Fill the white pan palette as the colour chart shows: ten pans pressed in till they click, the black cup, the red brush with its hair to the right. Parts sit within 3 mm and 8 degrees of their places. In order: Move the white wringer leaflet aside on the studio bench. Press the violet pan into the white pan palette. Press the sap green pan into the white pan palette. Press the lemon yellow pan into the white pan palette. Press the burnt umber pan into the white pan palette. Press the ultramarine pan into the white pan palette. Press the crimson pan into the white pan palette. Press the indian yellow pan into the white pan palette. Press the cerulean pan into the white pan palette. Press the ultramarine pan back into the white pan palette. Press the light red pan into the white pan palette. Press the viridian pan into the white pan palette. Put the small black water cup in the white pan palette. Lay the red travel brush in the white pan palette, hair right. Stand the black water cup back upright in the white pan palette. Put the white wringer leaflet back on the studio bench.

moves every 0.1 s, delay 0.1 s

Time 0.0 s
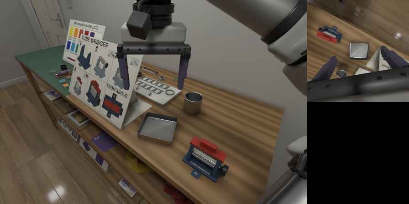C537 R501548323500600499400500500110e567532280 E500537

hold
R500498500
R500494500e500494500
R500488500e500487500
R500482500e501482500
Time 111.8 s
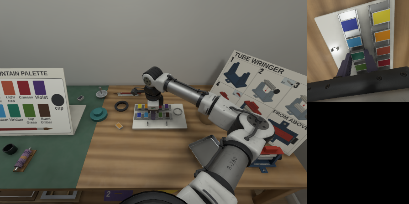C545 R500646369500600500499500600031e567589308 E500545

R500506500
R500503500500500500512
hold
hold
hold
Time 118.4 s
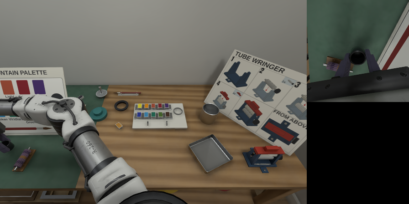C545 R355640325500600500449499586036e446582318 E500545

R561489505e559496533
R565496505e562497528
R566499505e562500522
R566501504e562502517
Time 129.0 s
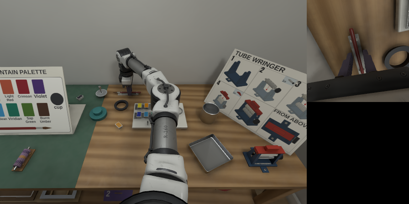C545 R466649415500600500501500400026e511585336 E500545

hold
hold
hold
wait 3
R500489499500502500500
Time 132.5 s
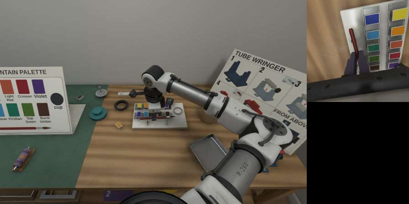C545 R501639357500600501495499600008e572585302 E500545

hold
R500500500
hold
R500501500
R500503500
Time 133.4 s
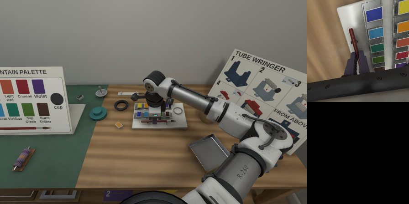C545 R502643357500600501498499600008e573588301 E500545

R500506500
R500506500
R500506500
hold
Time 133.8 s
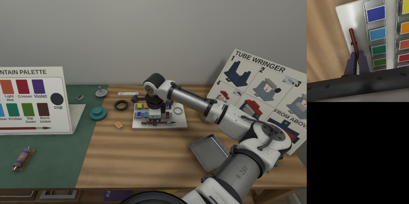C545 R502645357500600501498499600008e573590301 E500545

hold
hold
R500502500
R500501500500500499513
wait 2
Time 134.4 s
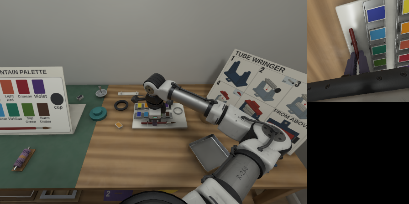C545 R502645357500600501498499600008e573590300 E500545

hold
hold
hold
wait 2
R500488500e501491500
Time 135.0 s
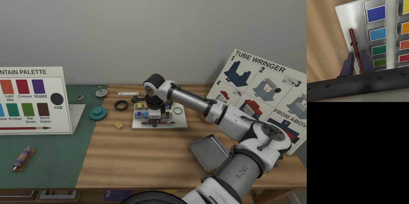C545 R502646357500600501498499600021e573590301 E500545

R501477501500499500535e500484502
R505472507500495497500
R510475513500489493500
R514482518501481487500
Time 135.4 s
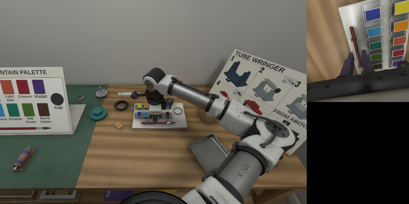C545 R503638358502600501495499600021e573585302 E500545

R516491520503475483500
R516496522506472481500e492477509
R516497522508471481500e494477505
R514498522510471482500e498480500
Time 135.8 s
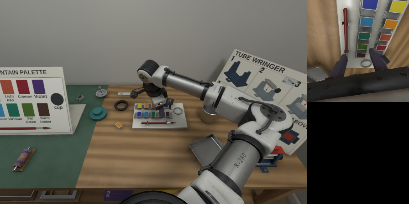C545 R509634366523597510462500592056e569576306 E500545

R514499522511472484500e502485495
R513498523513472485500e507487490
R512498524514472487500e510490486
R511501523514475489500e512495484
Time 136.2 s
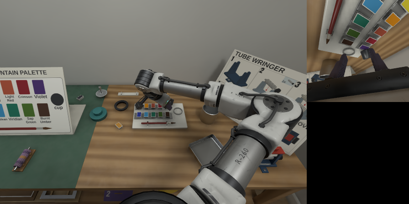C545 R515633376535586538427500568056e569568305 E500545

R510503520512480492500
R506503512507488496500
hold
hold
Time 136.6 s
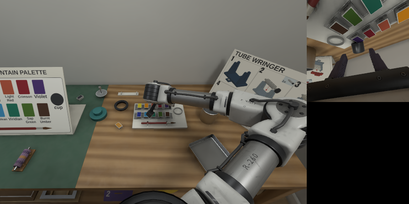C545 R519634384530574561410501544056e573567299 E500545

hold
R503507506
R506515511501501500500
R507519514
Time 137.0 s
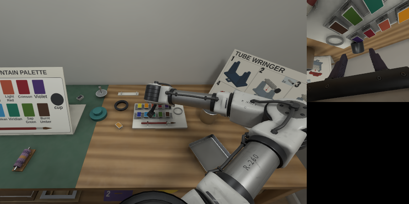C545 R519635385530573561410500544056e574568299 E500545

R507518514500501500500e498510505
R505514510e498506504
R503509506500501500500
R501504503
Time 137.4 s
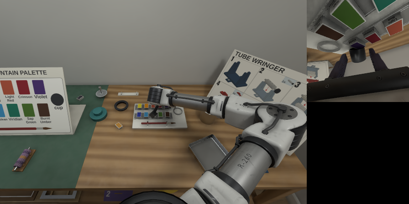C545 R522643390531573561411500545056e572573302 E500545

hold
hold
R500500500500500500460
R500500500500500500460
R500500500500500500460
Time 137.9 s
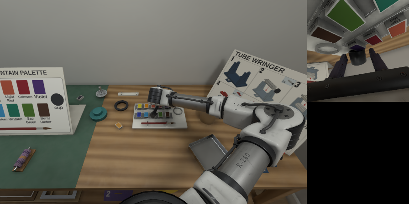C545 R522644391531573561411500545055e572574302 E500545

R500500500500500500460
R500500500500500500462
hold
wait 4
R502490503498499501500
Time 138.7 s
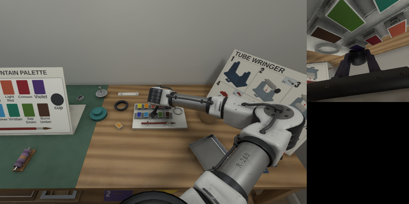C545 R522644391531573561411500545037e572574302 E500545

R503482506494499503500
R505484510485498507500
R505490513476496511500
R504496515471494514500e486496516
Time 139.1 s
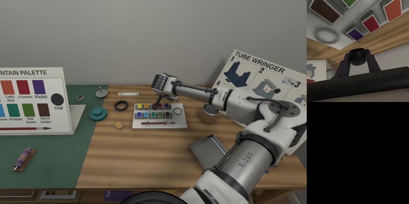C545 R524638394525583549410501543037e572570302 E500545

R503501515470494514500e479504524
R502505513470494513500e471513532
R501509511471495512500e463518537
R501514508474495510500e458519537
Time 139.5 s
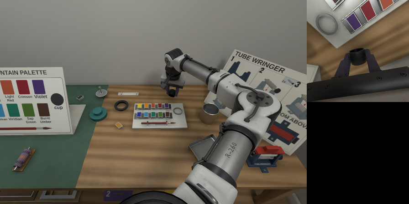C545 R525639401503600509406500535037e563572312 E500545

R502519505476496508500e452520535
R502518503484497505500
R501514501
R502508500
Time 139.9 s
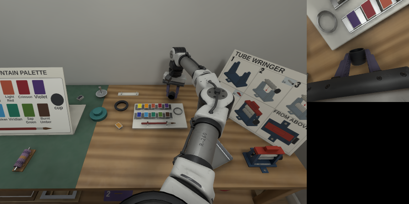C545 R525646403493598480404499529037e545580325 E500545

hold
hold
R500500500
hold
hold
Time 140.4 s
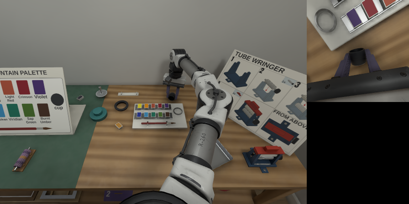C545 R526647403494598481404500530037e545581325 E500545

R500502500499500500500
R500505500
R500506500
R500504500500500500513
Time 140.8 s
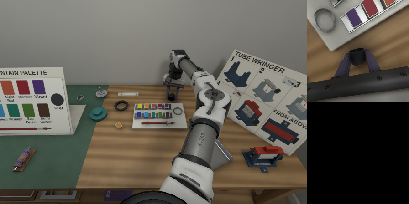C545 R526649403494598480404500530037e544582326 E500545

R500502500
hold
hold
hold
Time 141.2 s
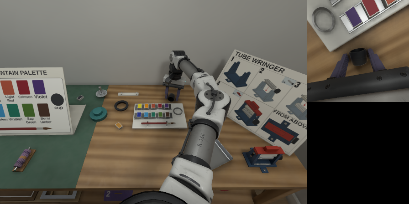C545 R526649403494598480404500530050e544583326 E500545

hold
hold
hold
R501500501507500498500
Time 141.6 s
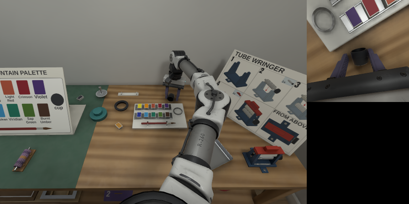C545 R526649403494598480404500530050e544583326 E500545

R501500501514500495500
R501500501522500493500e542488472
R501500501529500491500
R501500500532500490500
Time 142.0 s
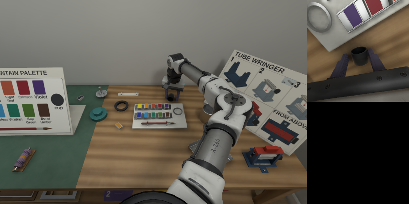C545 R526650403502600504405500530050e555580319 E500545

R500499500533500490500e531489470
R499499500530499491500
R498499500525499492500
R499499500517500495500
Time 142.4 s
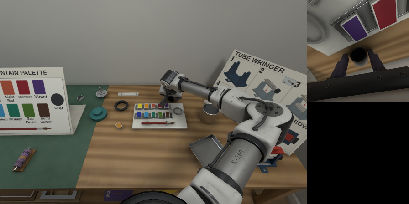C545 R526649403515587548405500530050e569575306 E500545

R500500500510500497500
R500500500
R500500500502500499500
R500500500501500500500
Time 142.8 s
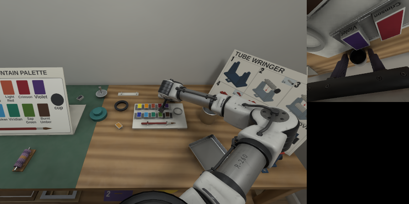C545 R526649403518579559405500530050e572577303 E500545

R500500500
R500500500500500500460
R500500500500500500460
R500500500500500500460
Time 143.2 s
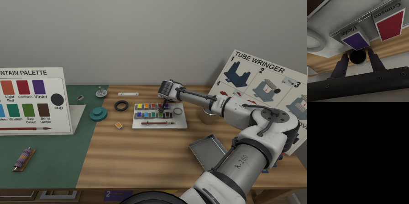C545 R525649403518579559405500530050e572578302 E500545

R500500500500500500460e499496501
R500500500500500500490
R500499500500500500490
R500500500499500500490
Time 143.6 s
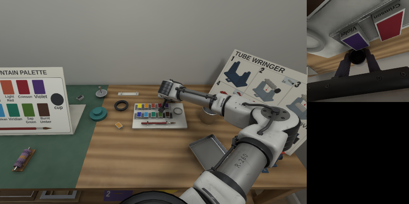C545 R525649403518579559405500530037e572576303 E500545

hold
R500500500500500500500
hold
R500500500
hold
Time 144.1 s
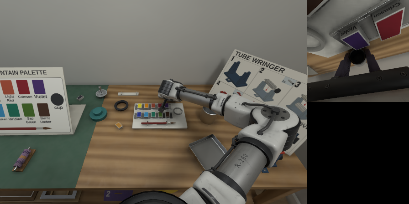C545 R526649403518579559405500530037e572576303 E500545

hold
R500490500
R500480500499498500500
R501477499493488501500
R502480497486477502500
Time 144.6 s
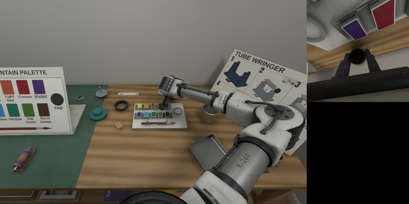C545 R525644403516580558404500526037e572574302 E500545

R502483495483472502500
R501486493482471501500
R501488491482470499500
R502491490482470497500e491496511
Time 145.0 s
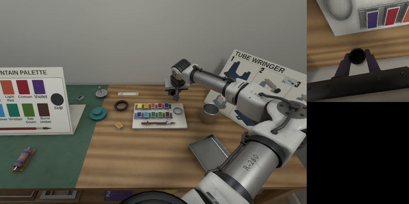C545 R526637400495592539401500486037e573568299 E500545

R503494488483470494500
R503495488484470492500
R503497488485471491500
R503498489486471489500e481493519
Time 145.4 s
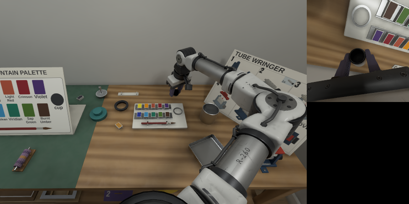C545 R528634395492599512417500445037e569567305 E500545

R504498490487470487500e480490518
R504498490488470486500e481490516
R503499490490471485500e484490512
R503499490492471484500e486488509
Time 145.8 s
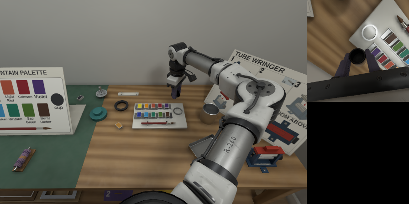C545 R530633391510599494449500414037e561564312 E500545

R503498491494471483500e489486505
R503498491496471482500e492485502
R502498491498471482500e495484499
R502498491499471482500e498483496
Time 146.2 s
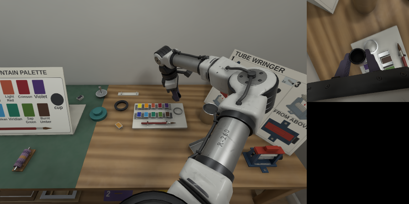C545 R531633387537593497490501401037e557558314 E500545

R503498490501471483500e502485493
R503499490503471483500e509492489
R502501489505471483500e516504487
R502502489506471483500e519506485
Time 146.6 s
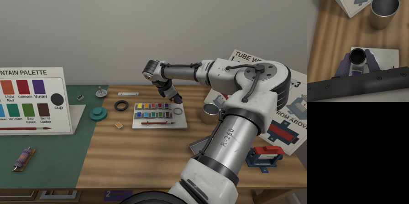C545 R532632383556580520533500406037e558552311 E500545

R502506490508471484500e519503483
R502510491510473486500e520509483
R500512494507481491500e516513488
R499511498503491496500
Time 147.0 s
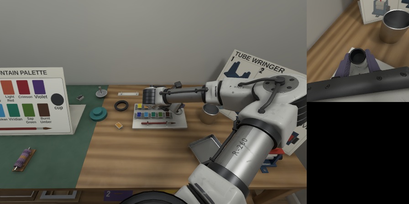C545 R533636378556564553568500427037e566555305 E500545

R499507501501497499500
hold
hold
hold
hold
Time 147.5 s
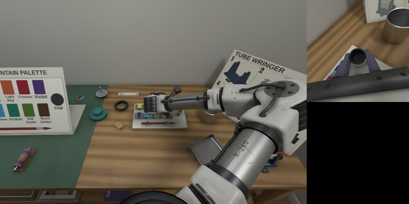C545 R532638378555562556572500430037e568558304 E500545

R501504500
R502509500
R501510500
R500509500
R500507500
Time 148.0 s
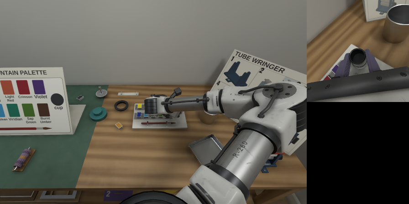C545 R533641378555562556572500430037e568560304 E500545

R501505500
R500504500
R500504500
R500503500
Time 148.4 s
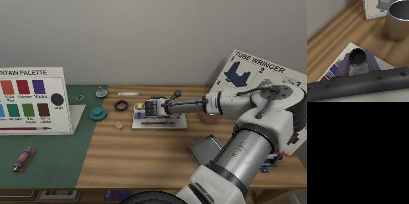C545 R533643378555562556572500430037e568562305 E500545

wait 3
R500501500
R500502500
hold
hold
R500501500500500500500
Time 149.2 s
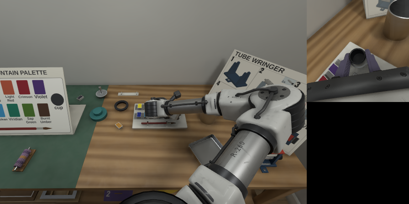C545 R533644378555562556572500430037e568562305 E500545

R500501500500500500514
hold
hold
hold
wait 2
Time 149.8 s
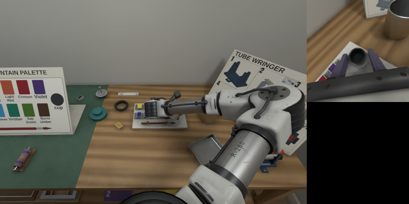C545 R533644378555562556572500430051e568562305 E500545

R500488500
R501474499
R504459496498504501500
R508450491495510503500e508482483
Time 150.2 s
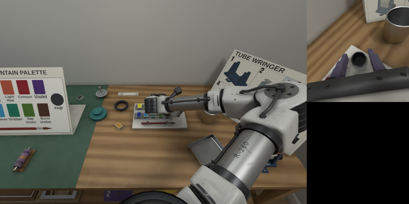C545 R533637378555562556571500430051e568559303 E500545

R516452482490520508500e509489483
R523460474486529512500
R524467470484533514500e502487490
R522472470484533515500e502487490
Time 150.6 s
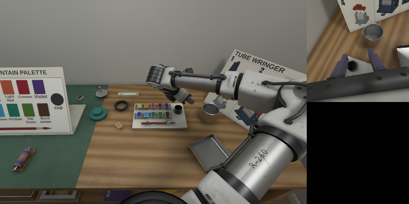C545 R541618370560576526546495411051e571552297 E500545

R521475471486533517500e505493489
R520477473488533518500e508500488
R519478476489533519500e509503487
R518478480490532521500e508500486
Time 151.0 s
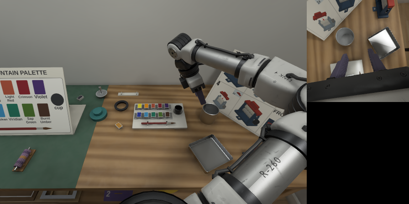C545 R549607358541590485503482402051e573549292 E500545

R518477485493530521500e508499486
R518475489495529521500e506495485
R517474494497529522500e505494485
R518473500499529522500e506500486
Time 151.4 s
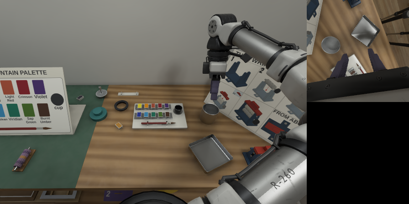C545 R557596352500594465468467411051e577548285 E500545

R519473505502527522500e508507489
R519473509504526522500e508510491
R520471513506526521500e507509492
R522469518508526520500
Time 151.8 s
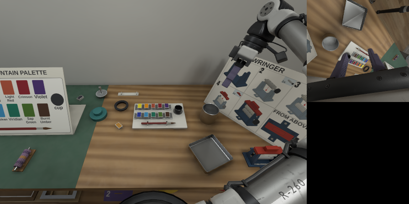C545 R565584355457588477448456427051e579550280 E500545

R525468521510525519500
R527468522512523517500
R523472519510517512500
R517480514507512507500
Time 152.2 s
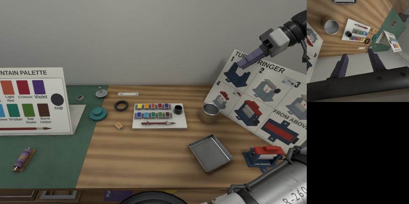C545 R576570364433574509437450441051e581554279 E500545

R508490508504506503500
R503497503
hold
hold
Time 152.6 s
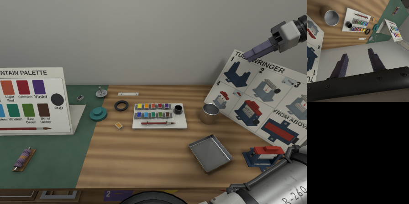C545 R579566367431570518435450443051e581554280 E500545

hold
B500497500
B500491500
B501485501
B501479501
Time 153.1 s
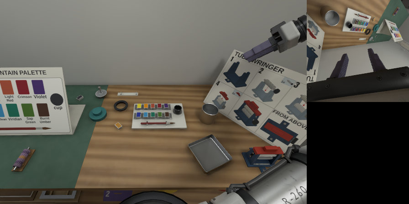C545 R579566367431570518434450443051e582554280 E500545

B501474501
B502470501
B502466501
B502462501
